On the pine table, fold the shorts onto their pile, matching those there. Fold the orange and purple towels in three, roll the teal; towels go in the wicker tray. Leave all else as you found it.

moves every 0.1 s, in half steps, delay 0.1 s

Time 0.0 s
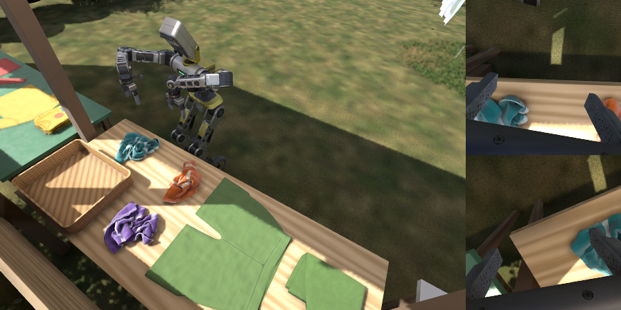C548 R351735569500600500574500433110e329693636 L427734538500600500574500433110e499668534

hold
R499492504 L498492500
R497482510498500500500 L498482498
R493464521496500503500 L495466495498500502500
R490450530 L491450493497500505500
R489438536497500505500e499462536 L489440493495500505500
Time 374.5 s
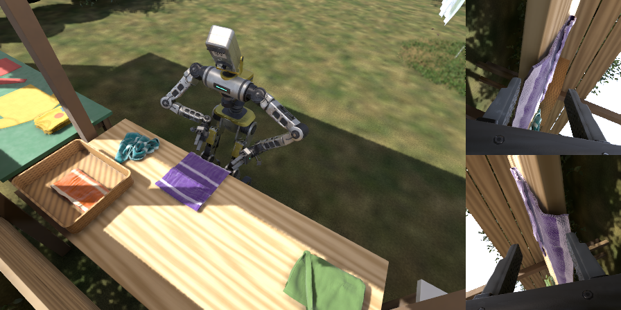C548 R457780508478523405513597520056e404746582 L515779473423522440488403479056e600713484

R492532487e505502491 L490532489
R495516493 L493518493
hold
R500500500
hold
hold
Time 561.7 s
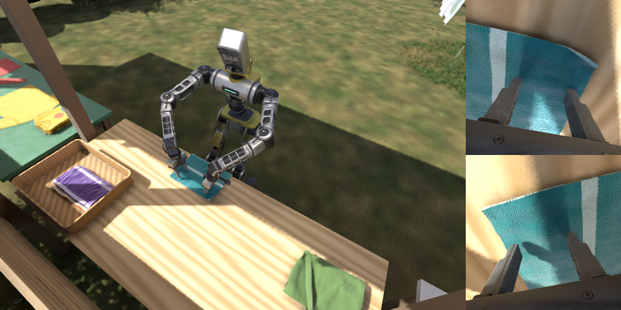C548 R443778457521597488552500585057e419708533 L482778433483598511448501415054e552701460

R498522500 L496522501
R500520500 L500520500
R500516500 L500516500
R500512500500500500497 L500512500
R500514500 L500512500500500500500
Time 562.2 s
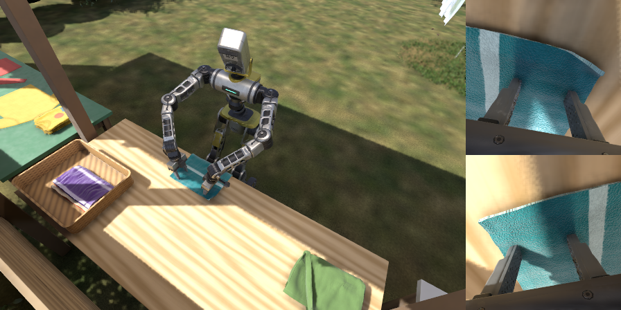C548 R442782457521597487552500585054e420710533 L482782433482598511448500415054e550704460

hold
hold
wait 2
R500512500502500500495 L500512500500500500495
hold
L502512500
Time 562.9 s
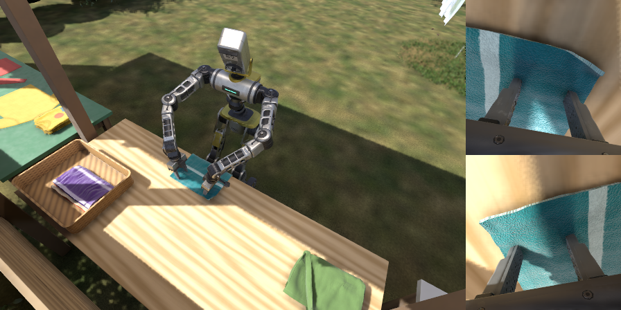C548 R442782457521597487553500585050e420710532 L481782433482598510448499415050e551704460

hold
R500512502500500500495 L502512500502500498495
hold
R500512502502500500497 L502512500500500500497
L502512500500500500500
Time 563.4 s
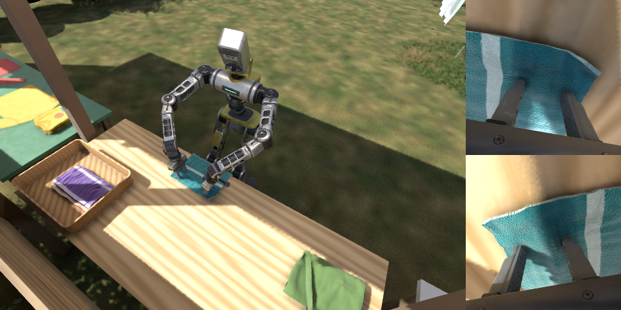C548 R442782457520597487553501585042e420710533 L481782433482598511448500415042e551704460

R500512502502498500495 L502512500502500500495
hold
R500512502502500500497 L502512502500500498497
L502512502500500498490
R500512502500500500495 L502512502502500498495
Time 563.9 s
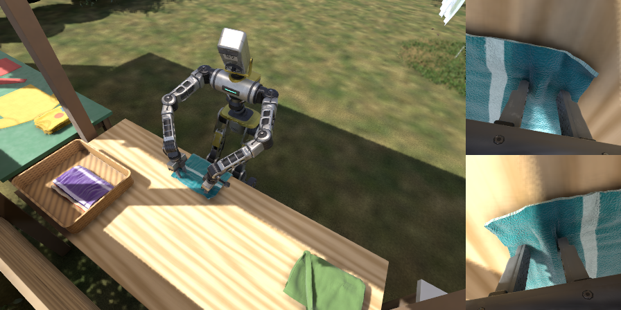C548 R442782457521597487552500585035e420710533 L481782433482598510448499415028e551704460

Re500496498 L502512500502500500503
R498512502502500500495 L502512500500500500495
L502512500500500500495
R498512502502500500497 L502512500502500498495
hold
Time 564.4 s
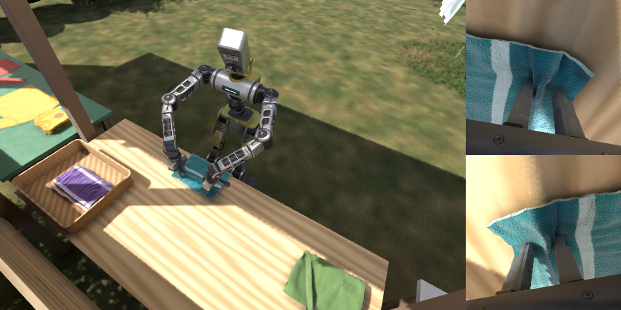C548 R442782457521597487552500585023e420709532 L481782433482598510448499415026e550704460

hold
hold
R498512500502500500495 L502512502500500500495
hold
L502512502502500498497
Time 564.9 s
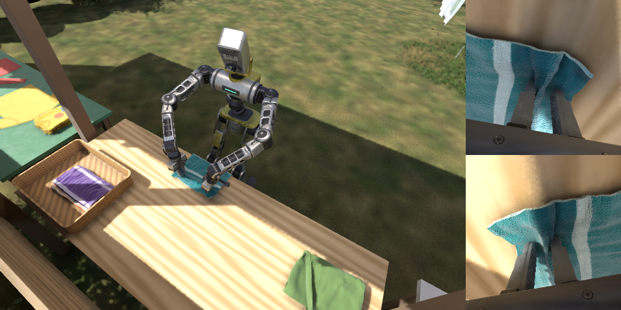C548 R442782457521597487552500586019e420709532 L481782433481598510448499415020e551704460

hold
R498512502500502500495 L502512500500500498495
hold
R498512502502500500496 L502512500500500500497
hold
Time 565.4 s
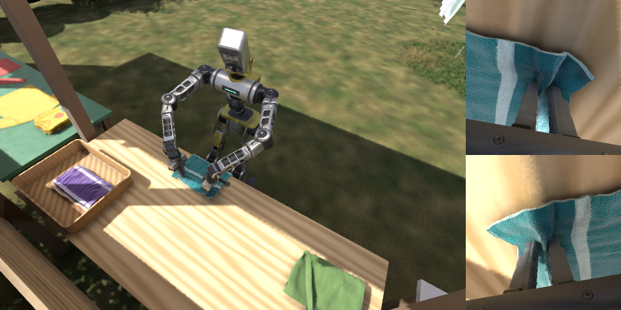C548 R443782457521597487552501585013e420709533 L481782433482598510448499415012e551704460

R498512500502500500496 L502512500502500500497
hold
R498512500500500500497 L502512500502500498497
hold
L502514500
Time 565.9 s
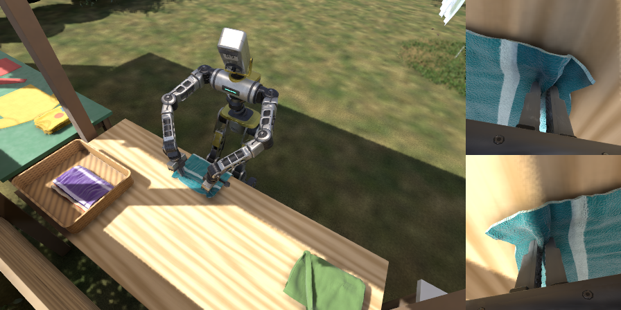C548 R442782457521597487552500585007e420709533 L481782433482598511448500415008e551704460

hold
R498514500502500500497 L502514500500500500497
L502514500500502500505
R500514502 L502514500502502498505
L502514500502500498500
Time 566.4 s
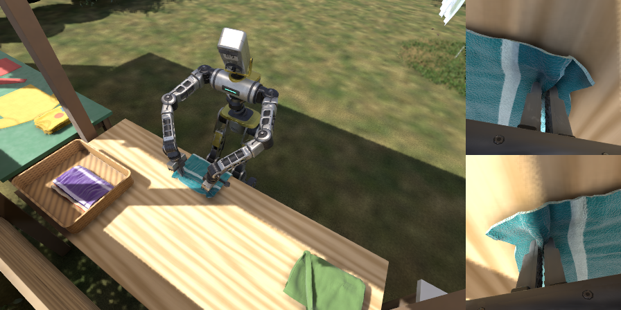C548 R442782457521597487552501586005e420709532 L481781433481598510448499415007e551704460

hold
R500514502502502500505
hold
R500514502502500500500
hold
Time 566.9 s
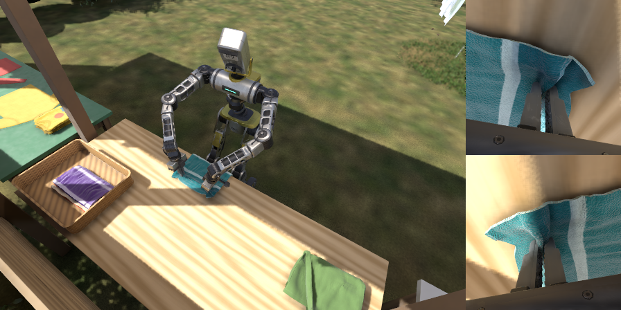C548 R442782457521597487552501585005e420709533 L481781433482598510448499415007e551704460

hold
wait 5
R500506500 L502508500
R500498500 L502500500
R500486500 L502488500
R498474500 L502474500
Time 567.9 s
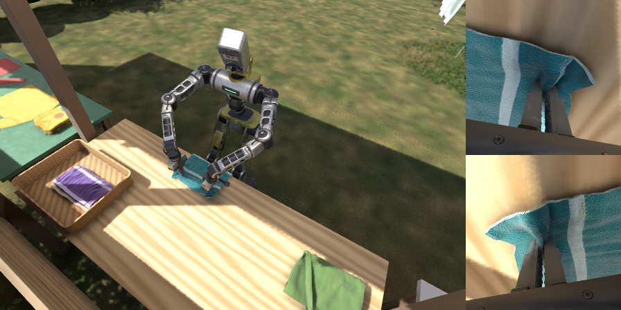C548 R442780457521597487552500585005e419709533 L481780433482598511448500415005e551703460

R498464500 L502464500500500500505
R498460498498500502500 L500458498498500500500e508468497
R497458496494500503500 L499458496494500503500
R498458498493500505500 L497458496493500505500
R497458496493500505500 L497460496491500505500
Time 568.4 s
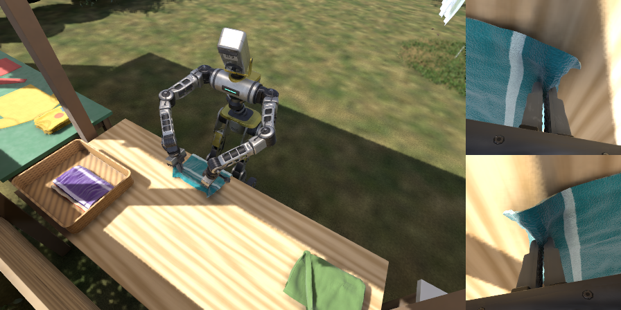C548 R442771457519597485552503585004e417704534 L481771432481598508448497415005e553697459

R495458497493500505500 L499458494491500505500
R495458497491500505500 L499458494491500505500
R495460497491500505500 L499460494491500505500
R495462497491500505500 L499462494491500505500
R495466497493500505500e491472507 L499464494493500505500
